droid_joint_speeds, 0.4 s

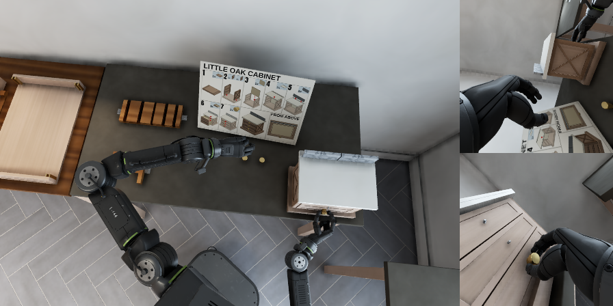R joints 14 24 -43 105 123 46 -12, 572 -87 937, 80 60 0, 60 -80 3, 22, tips 13 24 103, 19 58 105, 5 58 104, -8 34 55, -18 33 50. L joints 119 86 -112 124 85 -25 -30, 519 270 1120, 71 0 -71, -36 86 -35, 28, tips 13 -19 104, 20 -59 105, 5 -60 106, -8 -34 55, -18 -33 50. Torso joints 721. Base. Camera 208 68 2087, 25 22 -94, 67 -75 1

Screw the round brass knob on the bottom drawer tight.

[0.14, 0.15, -0.26, -0.36, -1.25, 0.03, 0.34, 0.66, -0.001, 0.000, 0.000, 0.001, -0.001, 0.001, 0.000, -0.001, 0.001, 0.000, -0.001, 0.004, -0.001, 0.000, 0.003, 0.00, 0.00, 0.00, 0.00, 0.00, 0.00, 0.00, 0.65, 0.000, 0.000, 0.000, 0.000, 0.000, 0.000, 0.000, 0.000, 0.000, 0.000, 0.000, 0.000, 0.000, 0.000, 0.000, 0.000, 0.000, 0.000, 0.000]
